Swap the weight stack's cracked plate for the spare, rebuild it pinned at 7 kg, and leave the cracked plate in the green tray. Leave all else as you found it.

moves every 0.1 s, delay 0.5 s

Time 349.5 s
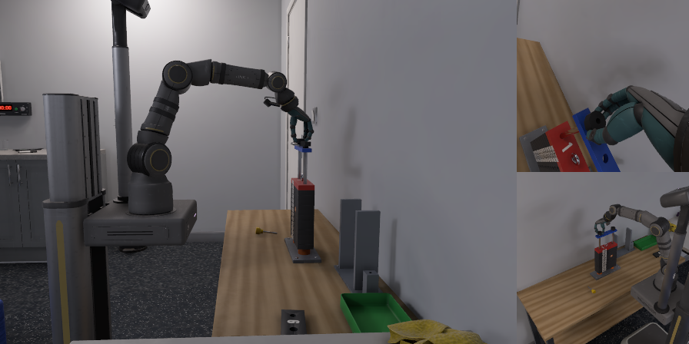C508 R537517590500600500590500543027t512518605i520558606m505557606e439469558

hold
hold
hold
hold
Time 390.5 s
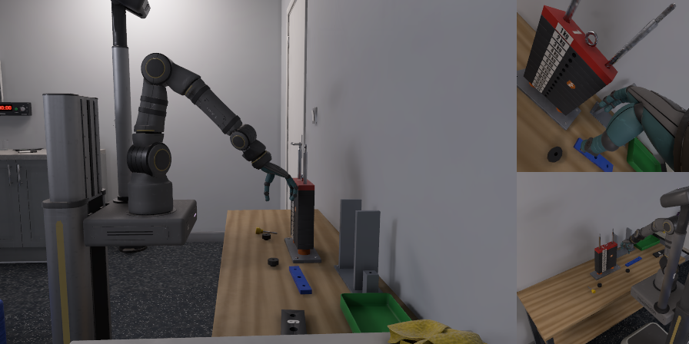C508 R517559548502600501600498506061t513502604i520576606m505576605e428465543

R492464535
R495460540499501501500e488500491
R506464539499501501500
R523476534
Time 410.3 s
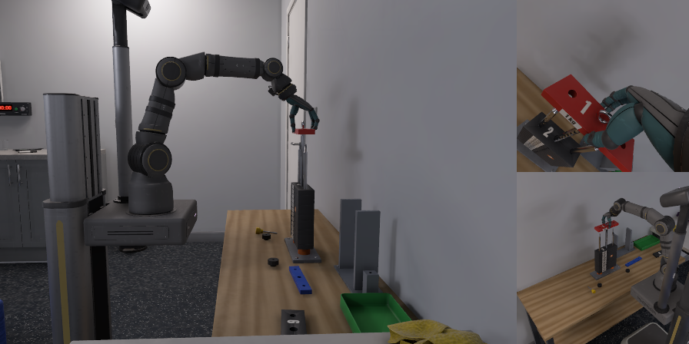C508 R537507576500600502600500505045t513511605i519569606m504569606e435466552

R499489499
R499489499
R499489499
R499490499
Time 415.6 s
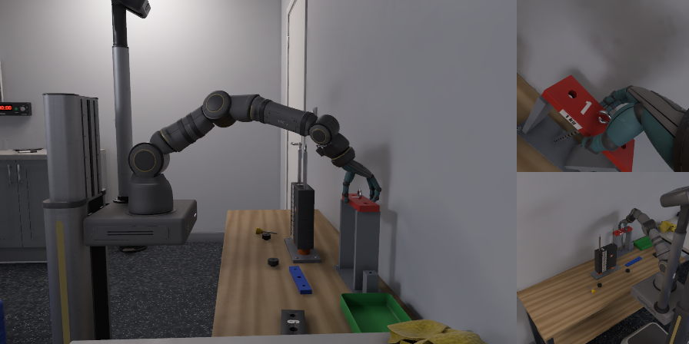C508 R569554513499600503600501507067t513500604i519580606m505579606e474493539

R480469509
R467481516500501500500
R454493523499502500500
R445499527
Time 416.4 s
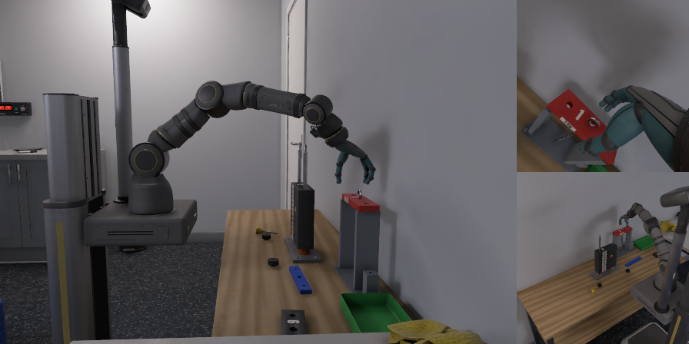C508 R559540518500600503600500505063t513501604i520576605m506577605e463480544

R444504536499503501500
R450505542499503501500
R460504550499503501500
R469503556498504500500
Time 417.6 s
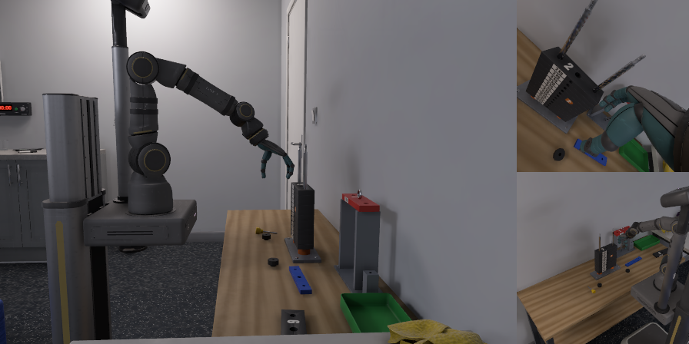C508 R514544561500600497600500495063t513501604i520576605m506577605e420464542

R530516504
R516523499t500504500i500496500m500497500
R506524497t500510500i500491500m500491500
R502521498t499513500i500487500m500488500
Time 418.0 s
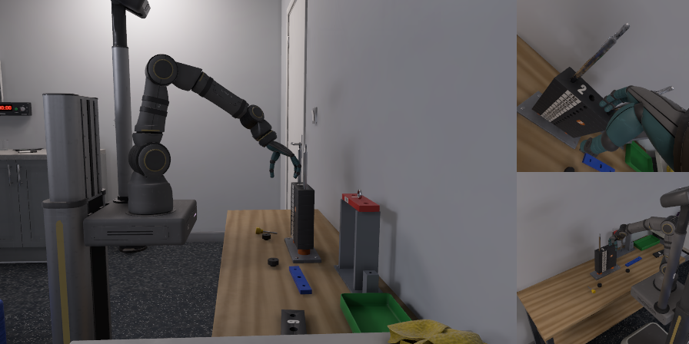C508 R529546574499600496600501493063t513501604i520576605m506577605e436467552

R501513499t499512500i500491500
Rt500501500i500499500m500499500
Rt502517498i499493500m499492499
Rt504533491i498485498m499484496
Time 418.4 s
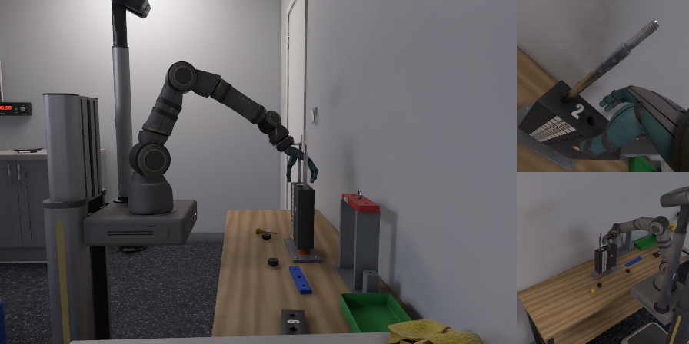C508 R537552576499600496600500493058t513504604i520574605m506575605e444470556

Rt505544484i498478495m499477493
Rt505542484i498478495m499477493
Rt505543482i498476494m499474492
hold
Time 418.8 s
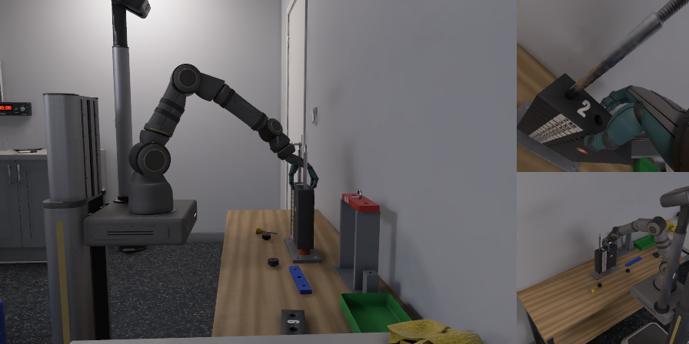C508 R537556576500600497600500493048t512510604i520568605m506571605e445471557

Rt506543482
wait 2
R500486497504500501500
R500472496507499501500
R500458497507499500500
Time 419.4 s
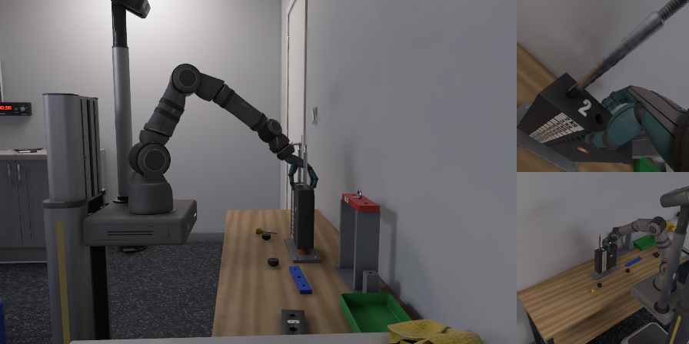C508 R537556576500600497600499493043t512513604i519567605m505571605e445471557

R499451498
R500445498
R500446498501501500500
R500447498
R499450499
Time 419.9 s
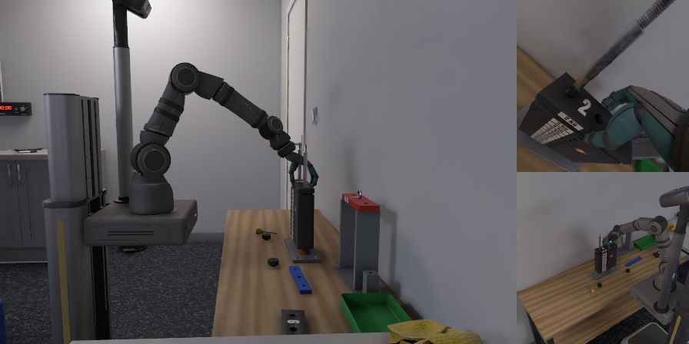C508 R537551575499600502600501494043t513513604i519567605m506571605e443469554

R499451499
R499452499
R499454499
R499458499
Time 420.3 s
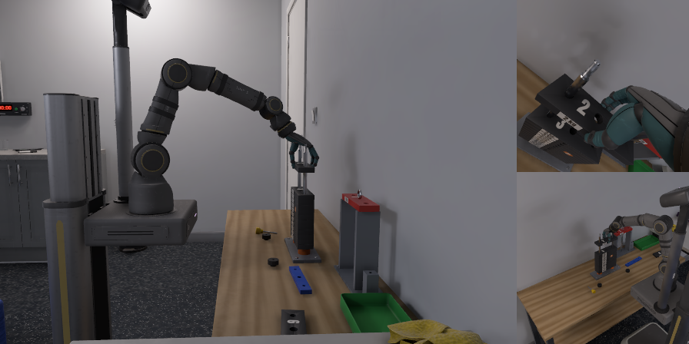C508 R537534575499600503600501494043t513513604i519567605m506570605e438467551

R500471499
hold
R500495499
Rt502543482i499476494
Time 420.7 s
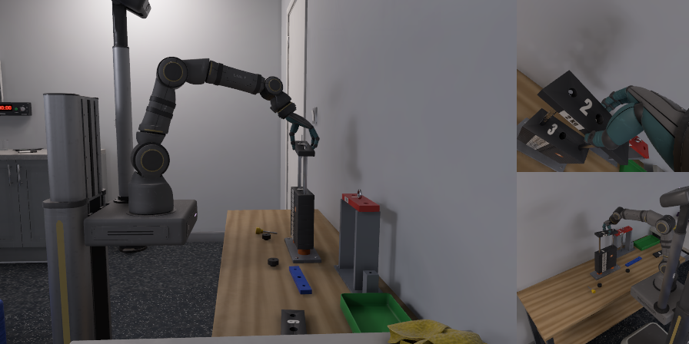C508 R537519575500600504600501494043t514513604i519567605m505570605e436466550

hold
R498497499
R489497499
R477498499
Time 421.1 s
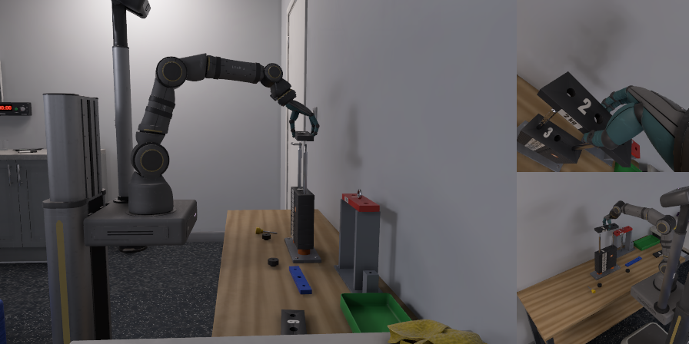C508 R537512575499600504600501494043t515513604i519567605m505570605e436466550

R461500498500499500500
R451505498
R453520499500496500500
R463536499500494500500
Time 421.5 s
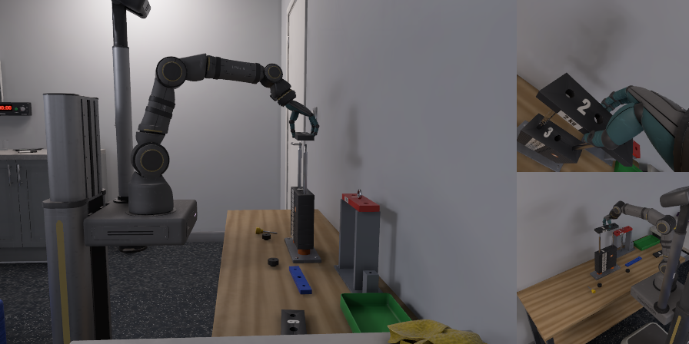C508 R535513575499600504600501493043t514513604i519567605m505570605e435466549

R476550498500492500500t502543482
R485557498500491500500
R490561498500491500500
R492562498499491500500
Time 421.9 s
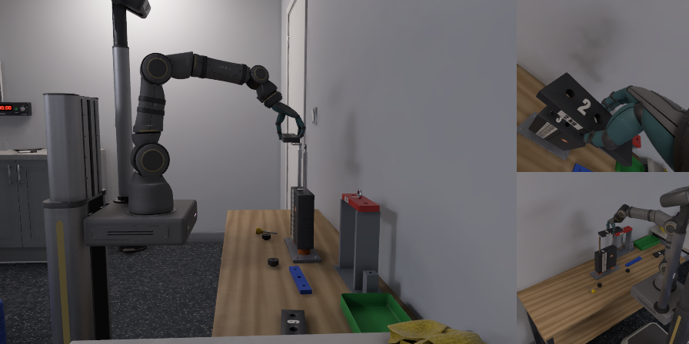C508 R522516575500600504600500495043t514513604i519567605m505570605e422464544

R492562497499492500500
R492559498500492500500
R493545498
R496530499500497499500
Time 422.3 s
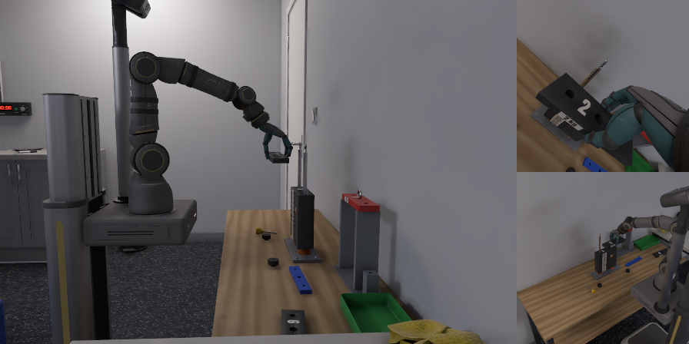C508 R515536575500600503600500506043t513513604i519567605m505570605e419464543

R497519499500498499500
R497516500
R497516500500498500500
R497516500
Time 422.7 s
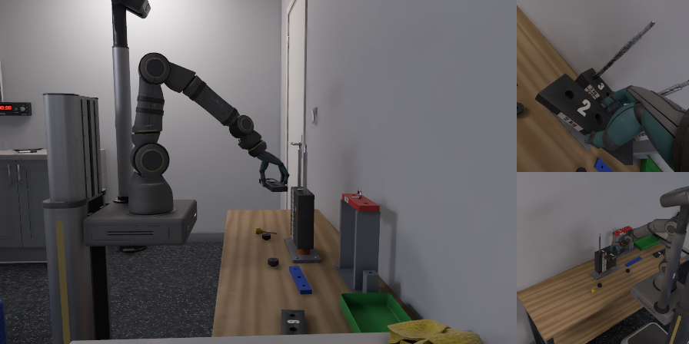C508 R512559574500600502599500515043t512513604i519567605m505570605e427464546

R496518500500498500500e509505520
R496521500e506507536
R496524500500498499500e506510547
R496525499e506515550
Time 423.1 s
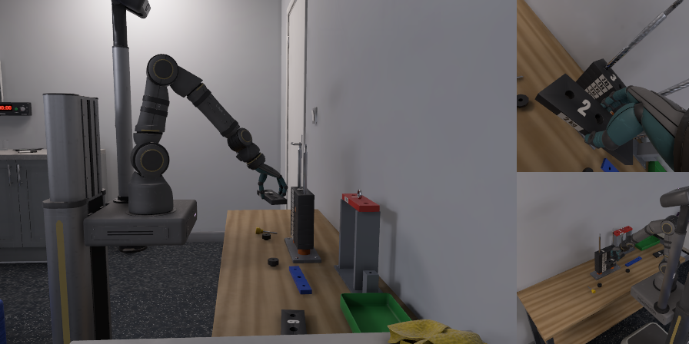C508 R512565574500600502598499517043t512513604i519567605m505570605e431465548

R497525498500498499500e509518546
R496533498500498499500e514527549
R494546497500497499500e521539555
R494555497499497499500
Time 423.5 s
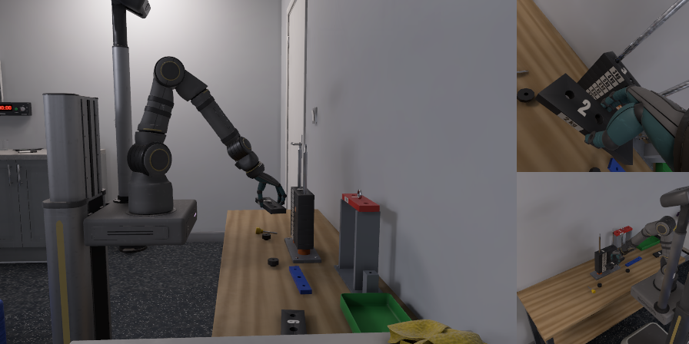C508 R510573574499600503598500519043t512513604i519567605m505570605e434467558

R495557497
R497548498500498500500
R498538499t503540486i499479496m499477493
R499525499t501519496i500490499m500489498
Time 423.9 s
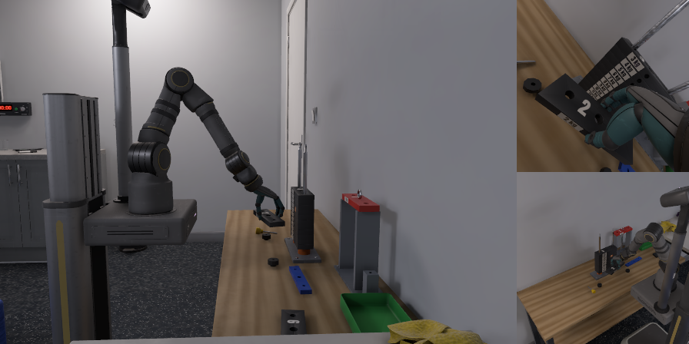C508 R508588574500600502597499523043t512513604i519567605m505570605e439476577

R499517499t500499500i500501500m500500501
R500508499m500501500
Rt501500500i499501500m500502500
Rt500500499i500502500m500502500
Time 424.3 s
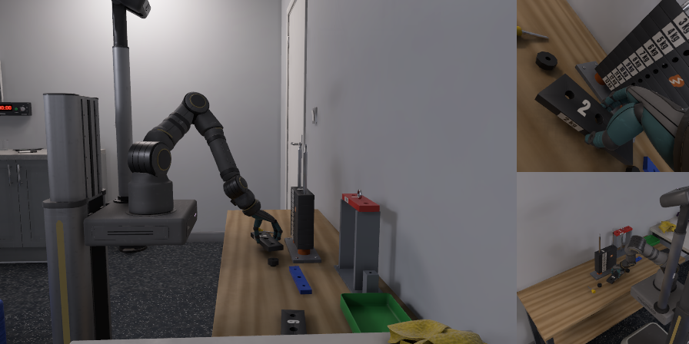C508 R508604574501600502597499525043t512513604i519567605m505570605e448494591

R500501499t500498500i500504500m500504500
Rt500490500i500510500m500510500
Rm500513499
Rt501495500i500504500m500512499
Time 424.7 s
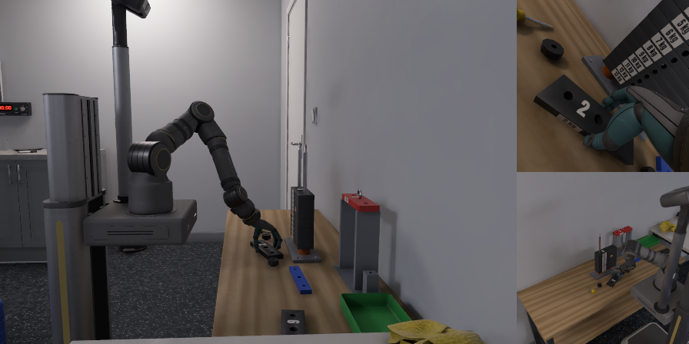C508 R508609574501600502597499525049t512509604i519569605m506572606e450498593

R500499499i501499500m500508499e497501503
R500490499t500501500m499500500e494492498
R500480499t500501500m500495500
R501465499500501500500m500494501
R501455500500502500500m500494500
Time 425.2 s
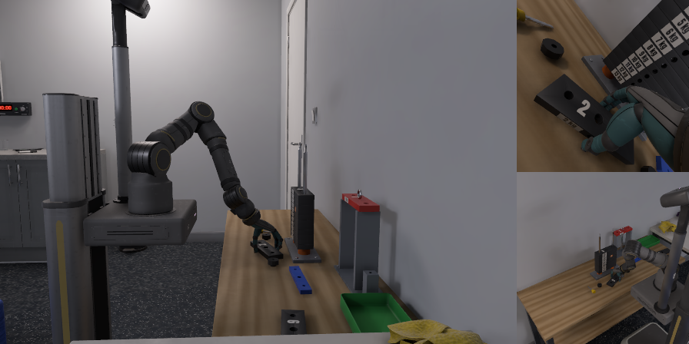C508 R507609574501600502597499525067t512501604i519578605m506582605e450498593

R502445500499504500500t500504500i500499500m500498500
R503441500499506500500t501515500i499493500m500494500e468446451
R504438500499508500500t500500501i500501500m500497500e466450441
R504438501499509500500t500496500i500502500
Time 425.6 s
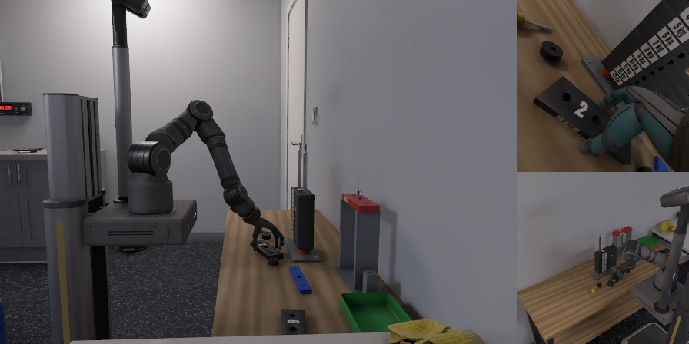C508 R508603574501600502597499525065t513501604i520577605m505582605e447493590

R504437501498511500500
R504437501498512501500e474477427
R507441501498514501500e489487425
R512447500498515501500
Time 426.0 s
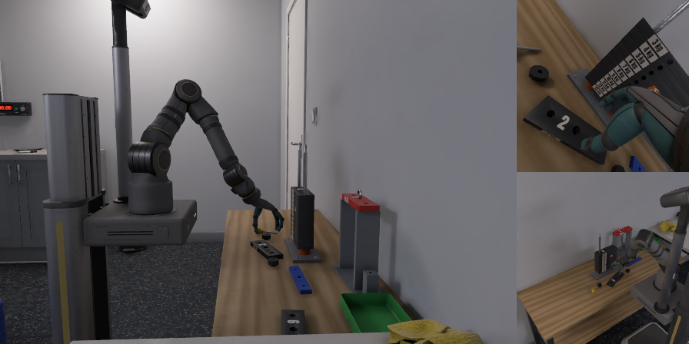C508 R508586574501600501598499520053t513509605i520573606m505577605e437474574

R521460499498512501500
R529473501498508500500e497503538
R538484503499504499500e502507564
R549493504499502499500e518514563
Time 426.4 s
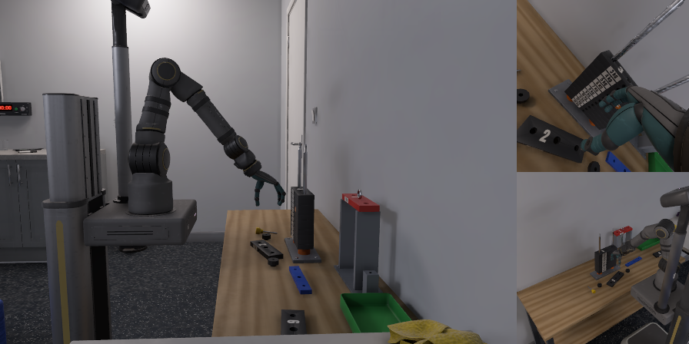C508 R510564575501600499600499507061t513503605i520576606m505576605e427465549

R553503503
R548510501
R535516499501500500500
R520521497
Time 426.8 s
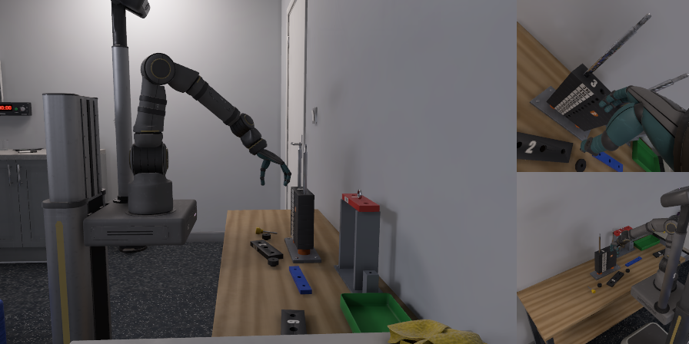C508 R519549575500600497600500493061t513502604i520576606m505576605e427465554

R508524497t500505500i500496500m500495500
R502522498t500510500i500491500m500490500
R500517499t500512500i500489500m500488500
R500510498t500511500i500489500m500501500
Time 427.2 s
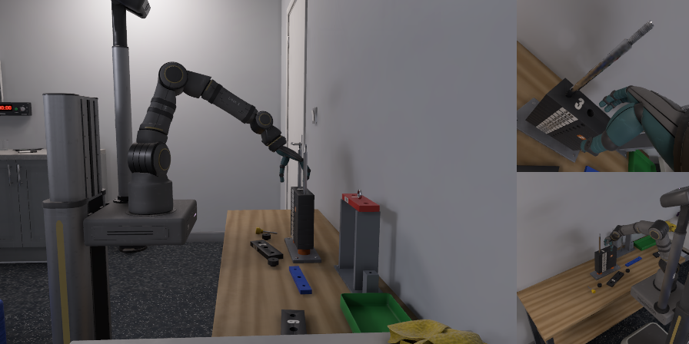C508 R535552576500600496600500492061t513502604i520576606m505576605e439471567

Rt501512499i499496500m500494499
R499502499t502528493i499489498m500485496
Rt504542485i498481496m499477493
Rt504541484i498479495m499476493
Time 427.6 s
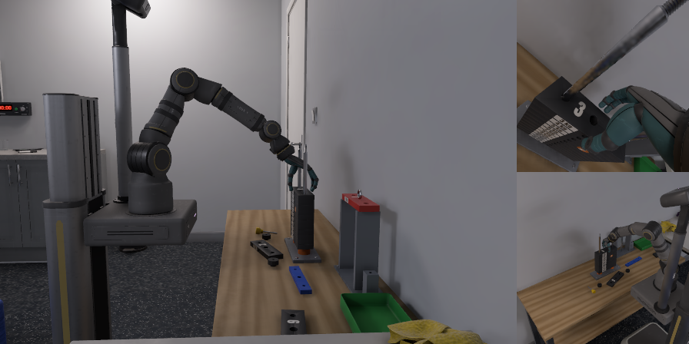C508 R537558575500600497600499492050t513508605i520570606m505571605e443474569

Rt504543483i498477495m499473492
hold
hold
Rt504543482
